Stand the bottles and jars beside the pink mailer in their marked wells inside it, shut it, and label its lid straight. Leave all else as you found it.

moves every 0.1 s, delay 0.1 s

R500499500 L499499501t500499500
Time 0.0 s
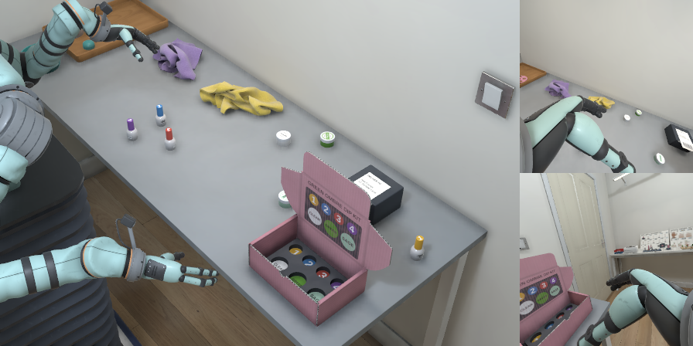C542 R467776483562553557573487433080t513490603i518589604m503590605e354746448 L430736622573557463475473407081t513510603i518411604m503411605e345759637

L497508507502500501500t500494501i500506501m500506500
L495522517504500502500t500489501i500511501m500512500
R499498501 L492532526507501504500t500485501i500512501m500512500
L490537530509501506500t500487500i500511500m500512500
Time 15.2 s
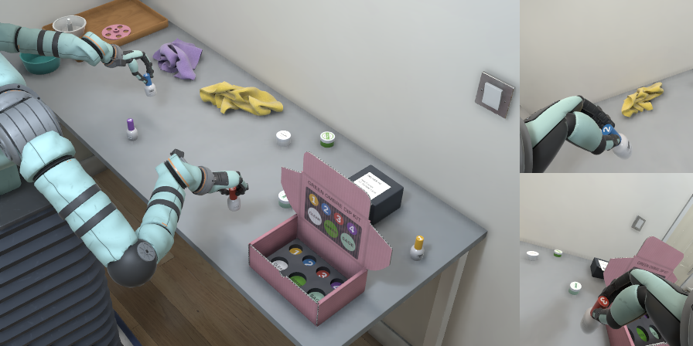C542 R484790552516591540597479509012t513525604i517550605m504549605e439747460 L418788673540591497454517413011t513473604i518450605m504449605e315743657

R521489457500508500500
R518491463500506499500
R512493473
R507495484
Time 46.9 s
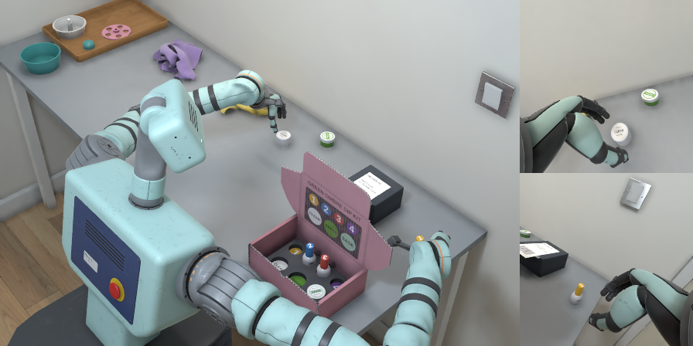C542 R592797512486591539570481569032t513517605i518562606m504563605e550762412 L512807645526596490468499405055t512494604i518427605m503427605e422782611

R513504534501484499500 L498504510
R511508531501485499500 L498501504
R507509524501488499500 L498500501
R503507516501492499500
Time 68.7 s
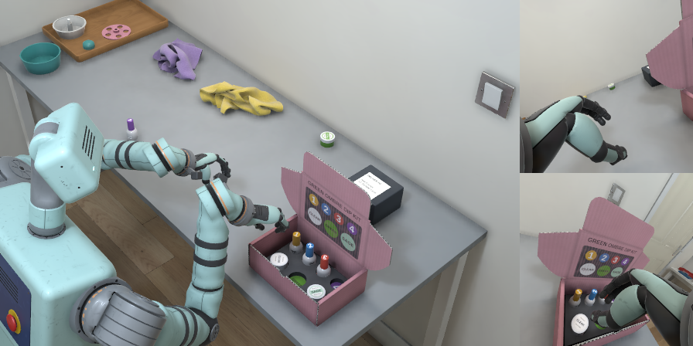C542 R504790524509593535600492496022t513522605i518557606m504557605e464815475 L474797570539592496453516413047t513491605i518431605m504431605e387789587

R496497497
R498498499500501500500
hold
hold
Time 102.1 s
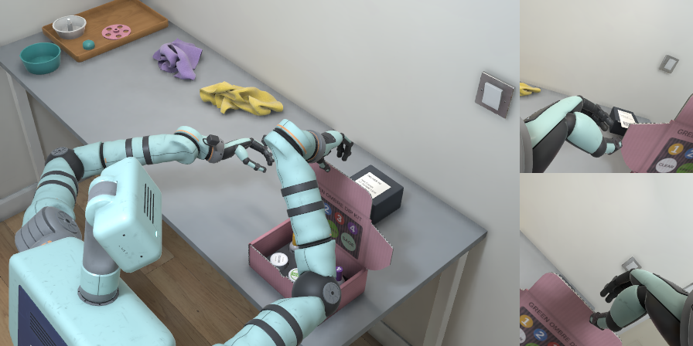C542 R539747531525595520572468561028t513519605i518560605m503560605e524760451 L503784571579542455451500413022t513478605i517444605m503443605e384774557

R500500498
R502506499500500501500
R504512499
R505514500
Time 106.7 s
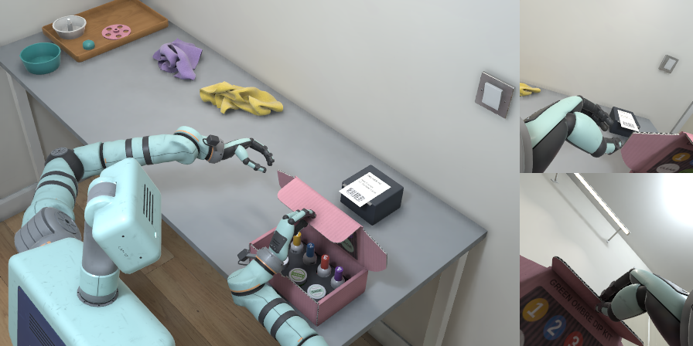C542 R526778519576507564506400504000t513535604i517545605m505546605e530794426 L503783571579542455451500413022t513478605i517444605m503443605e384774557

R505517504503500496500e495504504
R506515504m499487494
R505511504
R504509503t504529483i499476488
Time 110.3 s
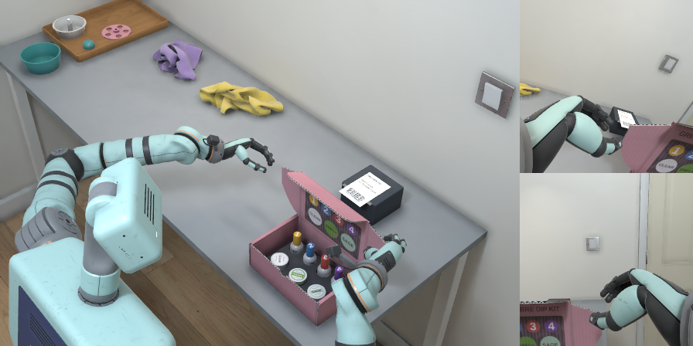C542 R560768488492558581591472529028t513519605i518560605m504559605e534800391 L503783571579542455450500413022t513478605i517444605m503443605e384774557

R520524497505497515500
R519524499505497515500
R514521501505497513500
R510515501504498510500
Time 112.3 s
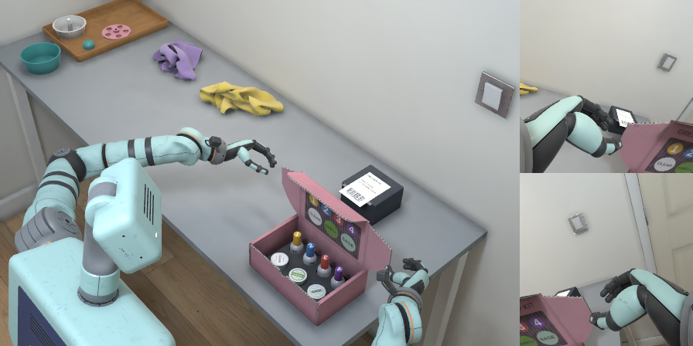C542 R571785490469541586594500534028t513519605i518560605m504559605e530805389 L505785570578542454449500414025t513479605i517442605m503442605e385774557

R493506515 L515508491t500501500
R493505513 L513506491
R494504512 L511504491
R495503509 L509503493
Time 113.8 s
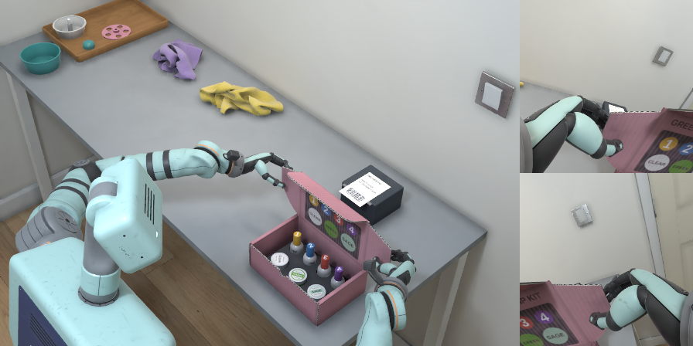C542 R567790500469541586594500534028t513519605i518560605m504559605e527808397 L515790565578542453448500415028t513481605i517441605m503440605e395782556

hold
Rt500506500i500496501m500495500 Lt500494500i500505500m500506500
hold
Rt500506500i500495500m500495500 Li500505500
Rt500506500i500493500m500495500 Lt500495500i500505500m500506500
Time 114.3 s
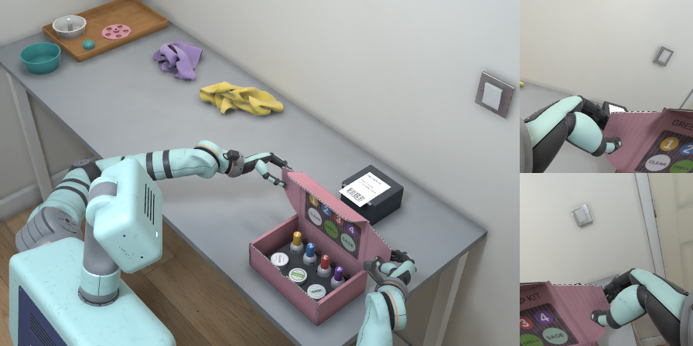C542 R567790500469541586594500534020t513523605i518556606m504555605e527808397 L515790565578542453448500415019t513477605i517445605m503445606e395782556

Rt500505500i500493500m500495500 Lt500496500i500505500m500506500
Rt500506500i500494500m500495500 Lt500496500i500505500m500506500
Rt500506500i500493500m500494500 Lt500495500i500506500m500506500
Rt500506500i500493500m500494500 Lt500495500i500506500m500506500
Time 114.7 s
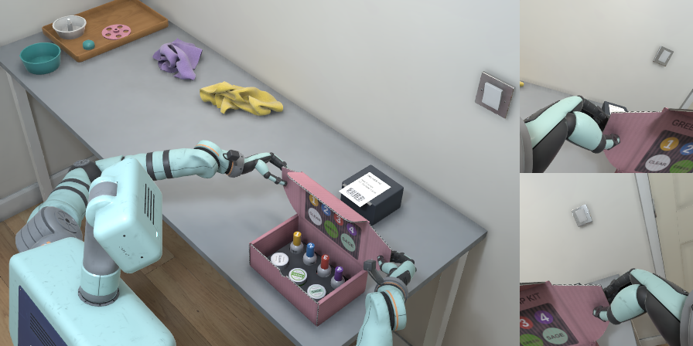C542 R567790500469541586594500534007t513530605i518549606m504550606e527808397 L515790565578542453448500415009t513472605i517450605m503452606e395782556

Rt500506499i500493499m500494499 Lt500495500i500506500m500506500
Rt500503499i500496499m500499499 Lt500499499m500501499
Rt501509496i499495497m500498498 Lt500494498i500503498m500502498
Rt501514494i499493496m500497497 Lt501489496i500505497m501504497
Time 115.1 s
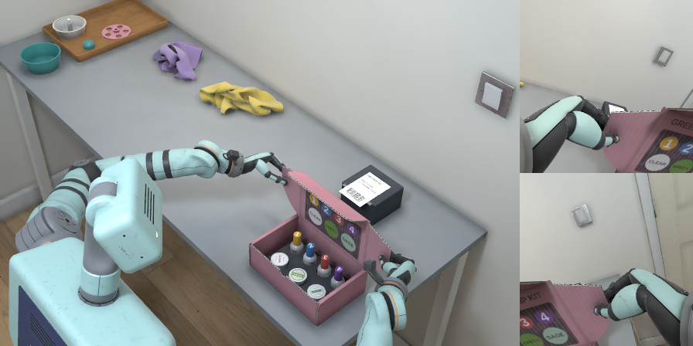C542 R567790500469541586594500534001t513532605i518544606m503547606e527808397 L514790565578542453448500415002t513470605i517456606m503455606e395782556

Rt501515494i499492496m500496498 Lt501486495i500506496m501505497
hold
R496498496499504500500t501513495m500495498 L496498495500497500500i499506497m500506497
R489499493499510500500 L492498488500490501500
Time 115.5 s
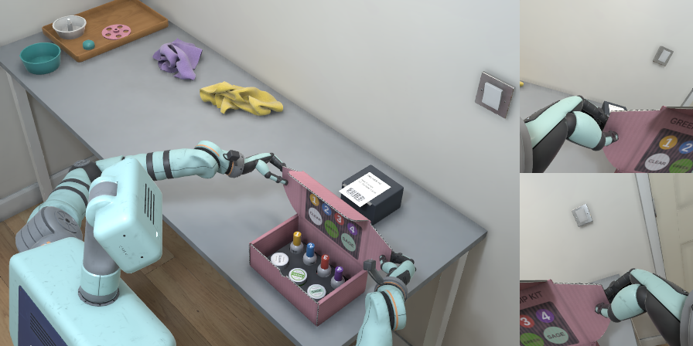C542 R567790501470541586594500533000t513534604i518544605m503547605e527808398 L515790564578542453448500414000t513468604i518457604m504455605e395782556

R483499492500515500500 L489498484500485500500
R481499493500516500500 L490498483500483499500
R480499496500516500500 L492499481500483500500e509529484
R480499499500516500500 L495499480500483500500e514527484
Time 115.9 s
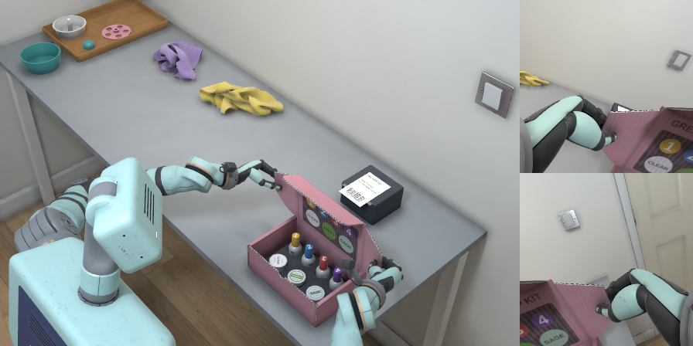C542 R561790497489542590599500512000t512535604i518544605m503548605e520815399 L510790559586542471468500405000t512467604i517456604m503454605e394793551

R479499502500517500500t503511496i499490496m501494497 L498499478500483499500e521527481
R479499505500517500500 L501499478500483499500
R479500507500516500500 L503499479500483500500
R480500509500516500500e480504524 L505499479499484500500
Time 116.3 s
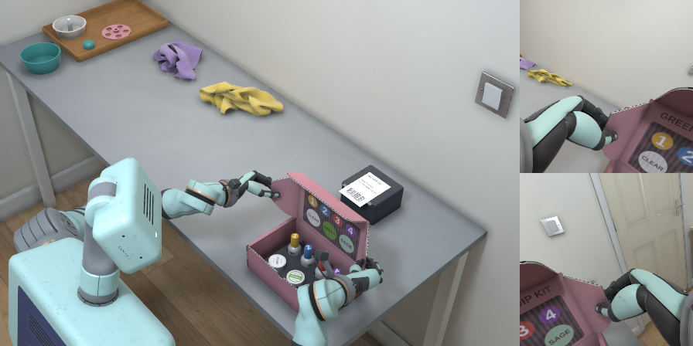C542 R554790497513542590599500486000t513535604i517545605m503546604e508822408 L509790552591541495494500400000t513467604i517456604m503456605e400804543

R482501510501516500500m500498500e489500518 L506500479500484500500e536526463
R483503509501514500500e492499514 L506503479500485499500e533527456
R483506506502511499500e490501509 L503505480500487498500e523524458
R484509503503508498500e488505502 L500508482501491496500e511520464
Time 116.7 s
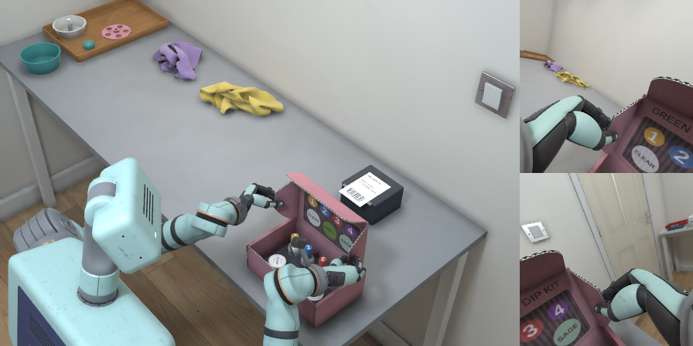C542 R547791500533540585593500464000t514534604i517545606m503545604e501823417 L510791545590540516517500401000t514467604i517455604m503456605e414815528

R485512500504505498500e489507495 L497511484501495495500e500517471
R487514498505503499500e492507488 L496513487501497495500e492515477
R490515497504501499500t499513495 L495515490501499495500e488513480
R492517497504499498500 L496516491501501496500e485511486
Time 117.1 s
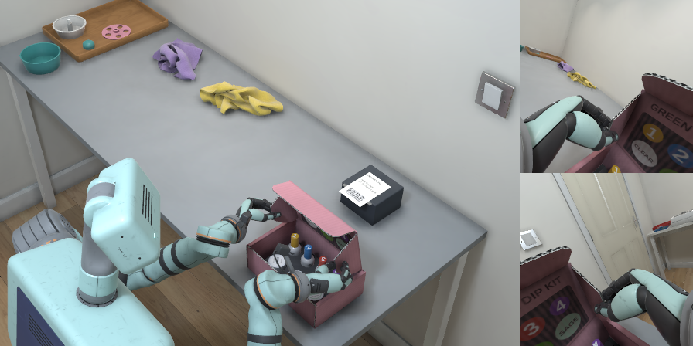C542 R542795498541533585590500456000t514533604i517546606m503545605e496826414 L508795540591533525526500403000t513468604i517455604m503455605e415823515

R493518498504498498500 L496517493501502496500e483508491
R495518498504497499500 L496518495501502496500e481508491
R497517498504497499500 L497517496500503496500e483507491
R498514498503497499500e497504485 L498513497500504497500e486505493
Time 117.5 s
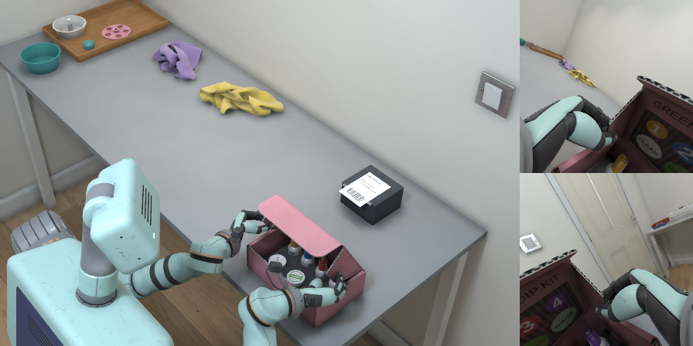C542 R539801496541525587590500457000t512533604i518546606m503546605e495828406 L505802538594525525525501403001t513468604i517455605m503455605e407827509

R499509499501497500500e495503491 L499509498500503498500e490503495
R499506500500497501500 L500506499e495502495
L501503499499502500500e498501496
R500502502 Lt503488496i500509497e500501498
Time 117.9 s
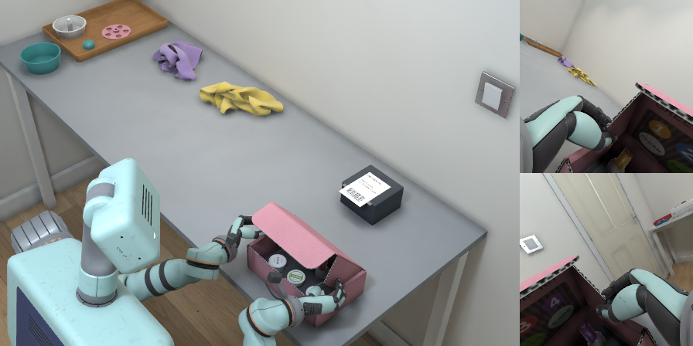C542 R539804495540522589591500459001t511533604i518546606m503546605e493829401 L504805538595522523523500403001t512468604i517455604m503454605e403829506

Rt504513495m500496498
Li500508498
hold
Rt502507498i500494498m500498499
Rt499500500i500500501m501500500
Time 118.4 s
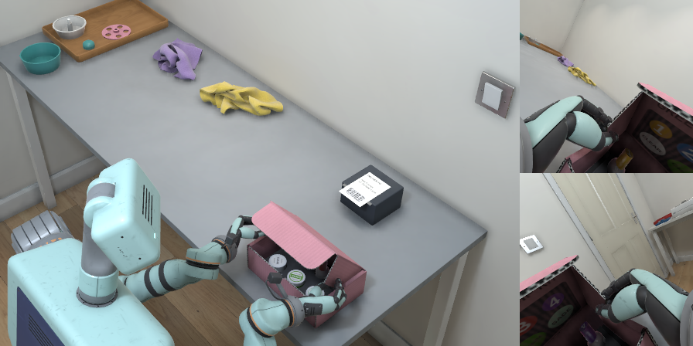C542 R539804495540522589591500459000t512533604i518546606m503546605e493830401 L504805538595522523523500403001t513468604i519455605m503455605e402830505

Rt499499500i500501500m500501500
Rt499499500i499501499m500502500
Rt500498500i500503500m500503500
Rt500498500i500502499m500504500
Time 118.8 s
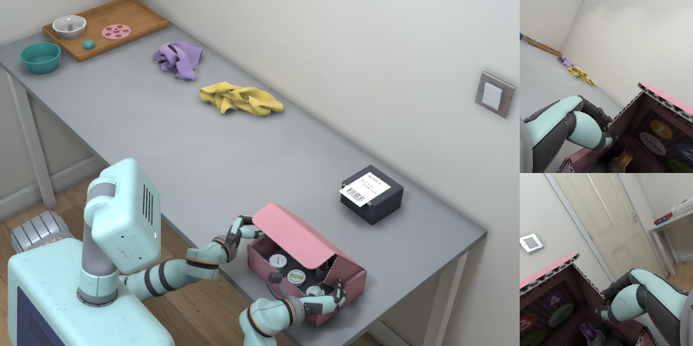C542 R539805496539523589592500460004t511531604i518549607m503548605e493830401 L504805538595522523523500403001t513468604i519455605m503455605e402830505

Rt500491500i500509498m500508500
Rt501492500i500509497m500508500
Ri500509497m500505500
Ri500503500
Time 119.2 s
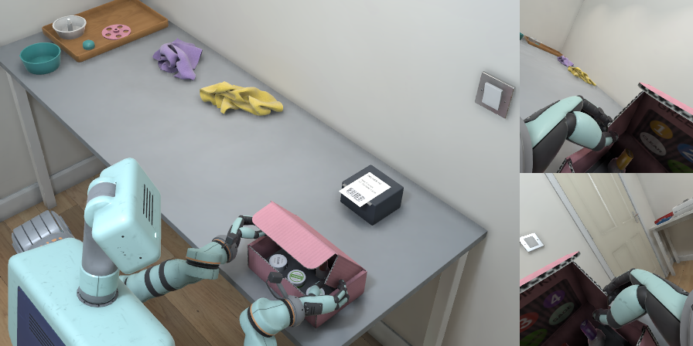C542 R539805496539523589592500460020t512524604i518557604m503556605e493830401 L504805538595522523523500403001t513468604i519455605m503455605e402830505

Rt501499500i500499501
hold
R498497495i500497501
R495494487501501499500
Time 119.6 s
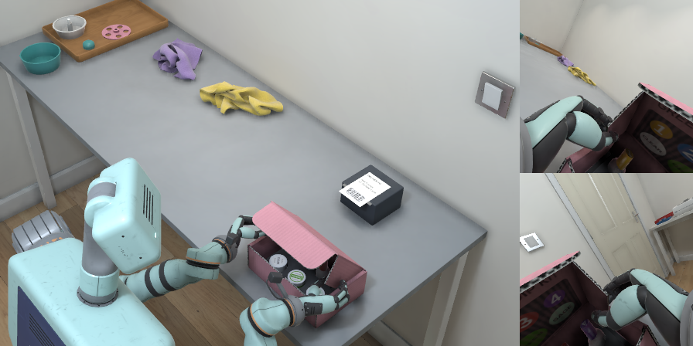C542 R539805496538523589592500460022t513522604i518558605m503556605e494829401 L504805538595522523523500403001t513468604i519455605m503455605e402830505

R493493482i500499500
R492493482 Lt503487496i498508496
R494495486
hold
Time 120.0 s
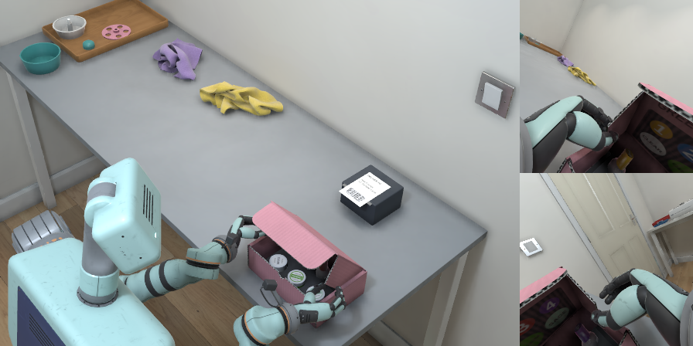C542 R536803489539522589592500460021t513522604i518556605m503556605e491831396 L504805538595522523523500403001t513468604i518455605m503455605e402830505

hold
hold
hold
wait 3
R515491494496497501500t500494500i500506500m500506500e518494497
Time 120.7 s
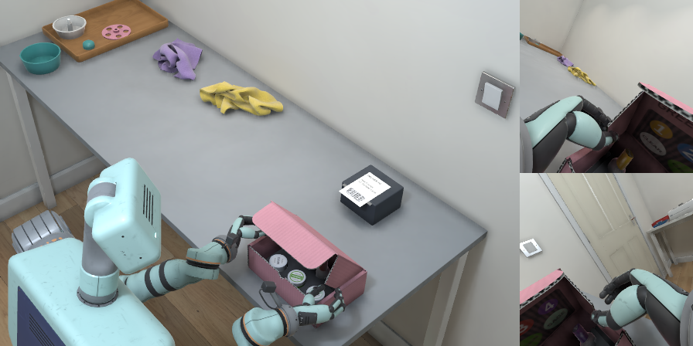C542 R536802488539522589591500460021t513522604i518556605m503556605e490831395 L504805538595522523523500403001t514468604i517455605m503455605e402830505

R531482489492493502500t500488500i500511500m500511500e534489493
R540477486490490502500t500483500i500516500m500516500e542483491
R544474484488489501500t502481499i500518500m500518500e547478489
R545473484488489501500t501481500i500518500m500518500e549472488
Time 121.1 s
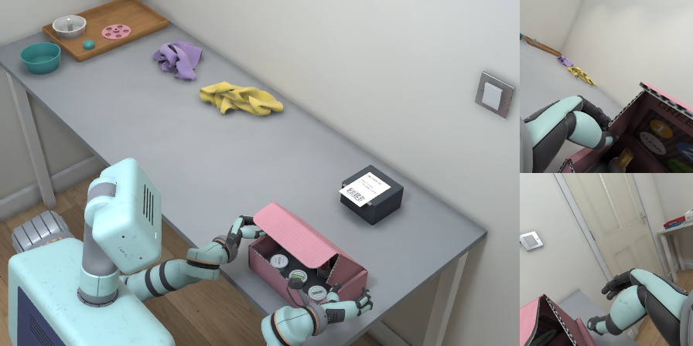C542 R549796483529534590595498470047t512509605i518569605m503569605e502827393 L504805538595522523523500403001t514469604i517455605m503455605e403829505

R545472484488489502500t500483499i500514500m500518500e548466487
R545471485488489502500i500509500e546461486
R545471485488489502500i500506499e543457486
R545471486488489502500e538455489
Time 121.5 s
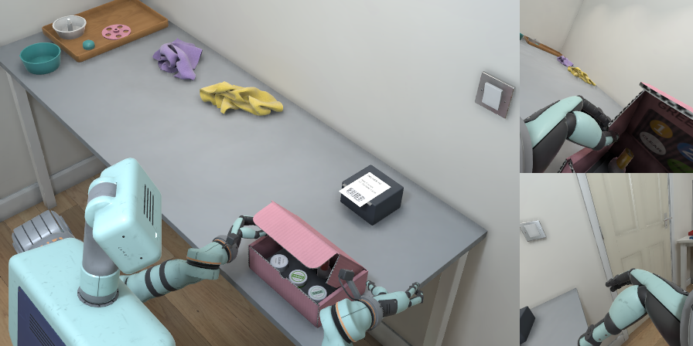C542 R569785477513551585599496488080t513491604i518587605m503589606e523812387 L504805538595522523523500403001t514469604i517455605m503455605e402829505

R544471487488489502500 Lt501487495
R544470488488489502500
R542468491488490502500
R532467502488490502500
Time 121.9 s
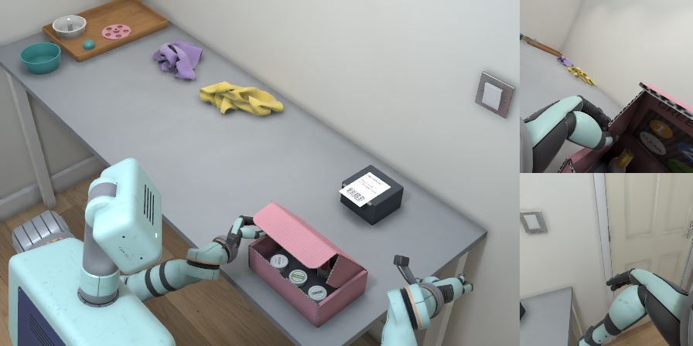C542 R589772471497565576600498505080t512490603i518589604m503590605e538792383 L504805537595522523523500403001t514468604i517455605m503455605e402829505

R517468513488489502500
R491478524488489502500
R469491532488489501500
R459499535488490501500
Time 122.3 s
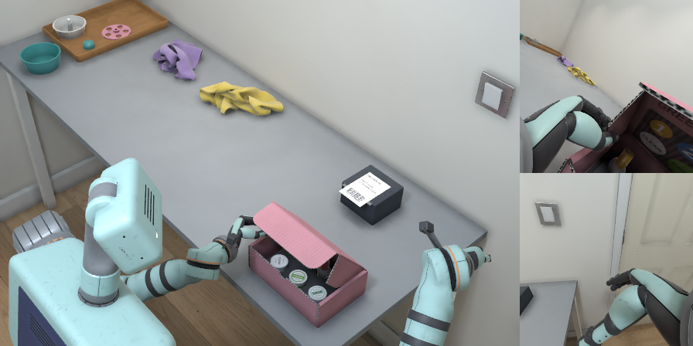C542 R591762478483577561598504522080t512490603i518589604m503590605e546774393 L504805538595522523523500403001t514468604i517455605m503455605e402829505

R456502533488490502500
R455504532488489502500e499491531
R455505531488488502500e497491533
R456506530488488502500e496490533
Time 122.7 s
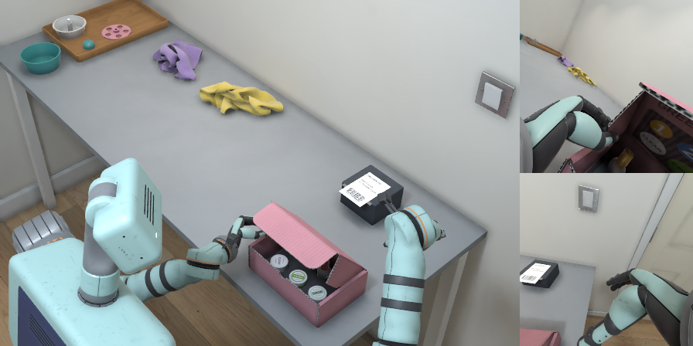C542 R572764492473586542593511536080t512490603i518589604m503590605e546769405 L504805538595522523523500403001t514468604i517455605m503455605e402829505

R456506530488489502500e494489534
R455507530488489502500
R455507529488489502500
R455508528489489502500
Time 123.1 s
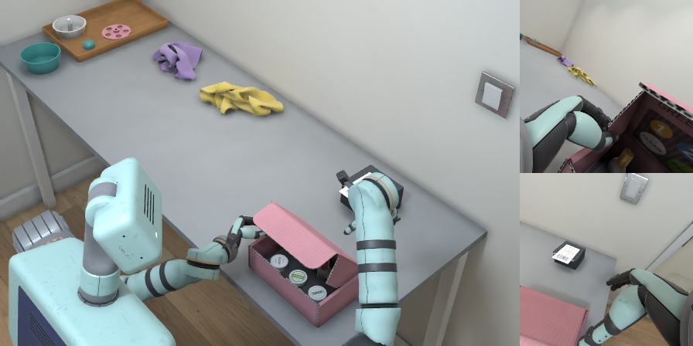C542 R552768504465591520585522548080t512490603i518589604m503590605e544764419 L504805538595522523523500403001t514468604i517455605m503455605e402829505

R455509528489489502500
R457509526489489502500e481493537
R461510522490490502500e481496534 Lt500487495
R471510514493493502500
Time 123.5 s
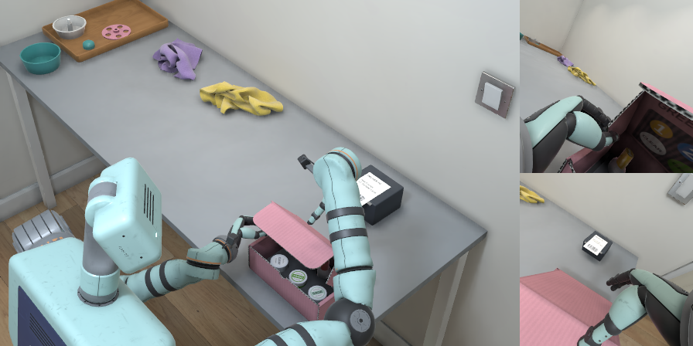C542 R533773515461592498575533557080t512490603i518589604m503590605e537759435 L504805538595522523523500403001t514468604i517455605m503455605e402829505

R483509506495496501500
R492506501498498500500 L501500498
R496504499499499500500
hold
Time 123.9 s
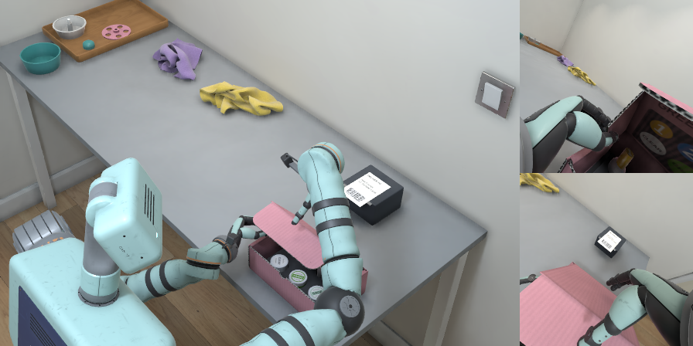C542 R527777518460591490572538558080t512490603i518589604m503590605e533759441 L504805538595522523523500403001t513468604i517455605m503455605e403830505

hold
hold
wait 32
R497505499499499503500
R494512498497498505500
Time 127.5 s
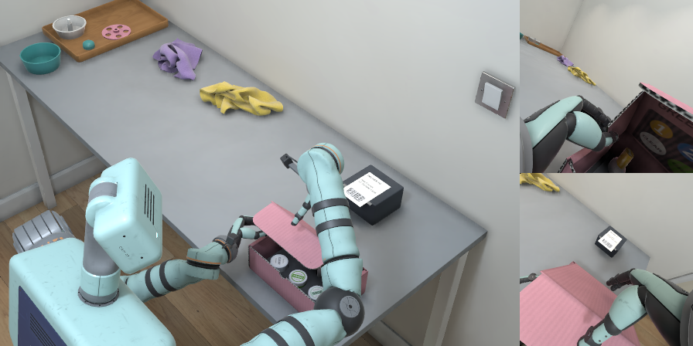C542 R527777518460591489572538558080t512490603i518589604m503590605e533759441 L504805538595522522523500403001t513468604i517455605m503455605e403830505

R493513497
R494511497499499502500
R495508498
R496505498
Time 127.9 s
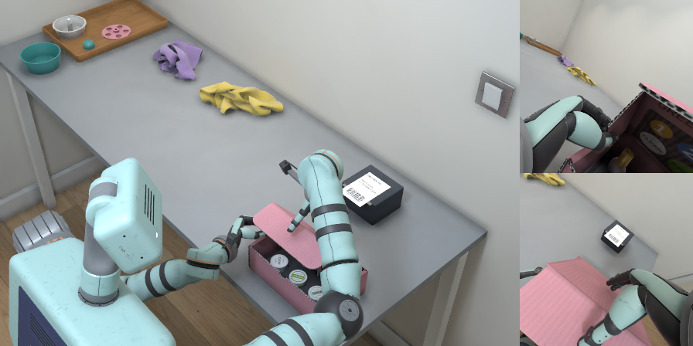C542 R524783517456589486568544559080t512489603i518589604m503590605e533762441 L504805538595522522523500403001t513468604i517455605m503455605e403830505

Lt499487496i500507498m500507497
R499500499
hold
hold
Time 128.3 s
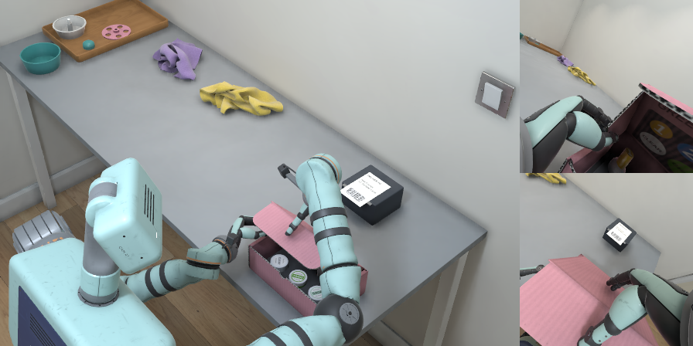C542 R523784517455588486568544559080t512489603i518589604m503590605e533763440 L504805538595522523523500403001t512469604i518455605m503455605e403830505

hold
R499499499
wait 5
R500499499500500499500t500502501i500498501m500499500
R499500499501501497500t500511501i500491501m500494500
R499501499503501495500t500516501i500485501m500488500
R499502499506500493500t500512501i500487500m500488500 Lt501487495
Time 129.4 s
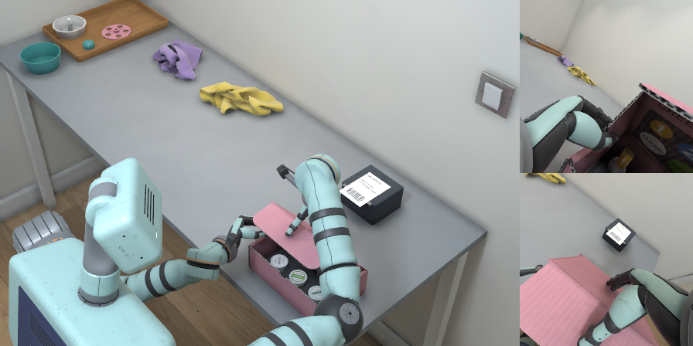C542 R523785517457589486569542559080t512491604i518586605m503588605e533764440 L504805538595522523523500403001t512469604i518455605m503455605e403830505

R499503498507500492500t500501501i500489500m500488500e500514495
R500504499506500493500t500493499i500495500m500488500
R500504500505500493500i500495500m500501500
R500503499505500493500t500505501m501500500
